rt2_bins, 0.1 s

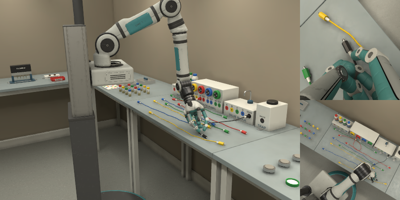R 470 -215 31, 10 -63 -77, -13 76 -64, 20, tips 0 30 92, 15 -5 147, -4 -9 129, 7 -13 111, -16 -5 147. Base. Camera -124 -1477 578, 25 93 -27, 96 -27 -3

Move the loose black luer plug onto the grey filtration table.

0 128 125 124 128 128 128 215 128 128 128 128 128 128 128 128 128 128 128 128 128 128 128 128 128 128
